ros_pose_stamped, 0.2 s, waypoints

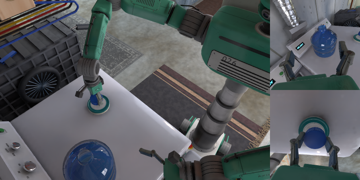R 445 -526 56, 0 0 -100, -27 -96 0, 58. L 653 -133 224, 51 -82 -27, -85 -52 0, 116. Base. Camera 811 -36 872, -50 -36 -79, -58 81 0
right_pose: {position: {x: 0.4453, y: -0.5255, z: 0.0559}, orientation: {x: 0.991, y: -0.136, z: -0.001, w: 0.000}}
right_gripper: {position: 0.0583}
left_pose: {position: {x: 0.6534, y: -0.1331, z: 0.2244}, orientation: {x: 0.695, y: -0.388, z: 0.529, w: 0.296}}
left_gripper: {position: 0.1160}
base: {forward: 0.0000, left: 0.0000, turn_left: 0.000}

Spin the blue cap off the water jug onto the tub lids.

right_pose: {position: {x: 0.4449, y: -0.5241, z: 0.0509}, orientation: {x: 0.991, y: -0.136, z: -0.001, w: 0.000}}
right_gripper: {position: 0.0437}
left_pose: {position: {x: 0.6535, y: -0.1333, z: 0.2243}, orientation: {x: 0.695, y: -0.388, z: 0.529, w: 0.296}}
